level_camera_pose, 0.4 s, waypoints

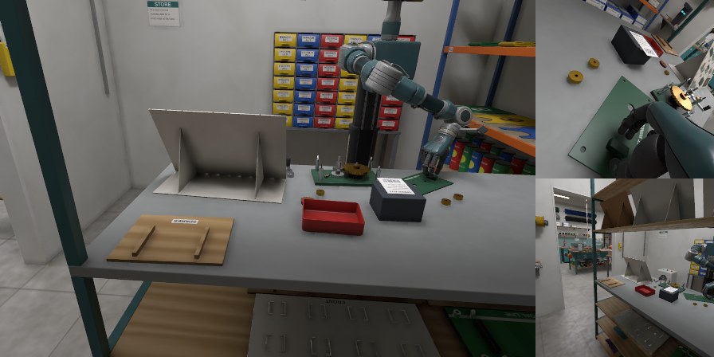R 625 423 1088, 0 100 -2, -83 -1 -55, 35, tips 15 22 125, 23 72 125, 6 72 125, -10 40 66, -22 39 59. Base. Camera 455, 1 39 92, 100 -2 0
R656606522500600498417499445035t500500500i500500500m500500500r500500500l500500500 B500500500

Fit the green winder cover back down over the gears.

R656609522499600498417498445020t500509500i500493500m500493500
